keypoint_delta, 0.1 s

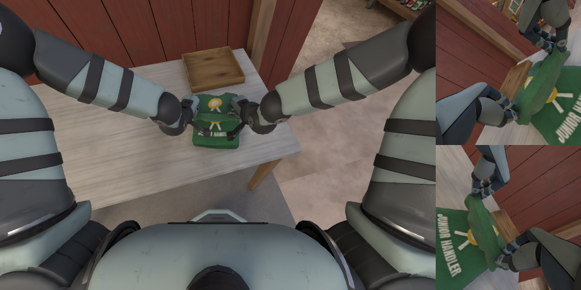R 64 476 380, 0 95 30, -37 -28 89, 2, tips 17 28 106, 19 43 106, 4 41 106, -11 39 102. L -81 475 384, 0 95 31, -19 30 -93, 0, tips 11 -31 105, 16 -44 106, 2 -41 106, -11 -38 102. Base. Head 0 62. Camera 1412, 0 88 47, 100 0 0

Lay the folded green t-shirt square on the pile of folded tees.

R500515485499498509502500501t498524491i498488495m500494497r500501500 L501516486500499503500499503t503478491i500515494m501506496r500500500 B500500500
